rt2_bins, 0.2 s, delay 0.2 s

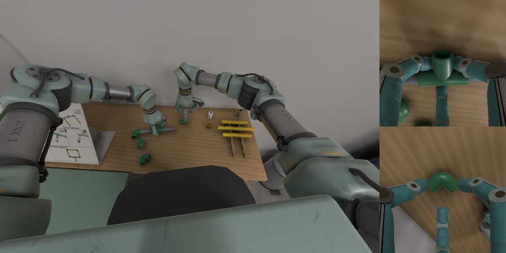R 585 -45 75, 0 1 -100, -38 92 1, 48, tips 0 -32 147, 28 16 147, -28 16 147. L 546 124 16, 1 -2 -100, 48 -88 2, 30, tips 0 21 145, 17 -11 145, -22 -15 145. Base. Head -7 53. Camera 101 -8 600, 60 -7 -80, -12 -99 0

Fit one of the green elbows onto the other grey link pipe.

0 128 128 115 128 128 128 170 128 128 128 128 128 128 128 128 128 128 128 128 128 128 128 229 127 127 127 129 129 127 128 128 129 128 128 128 128 128
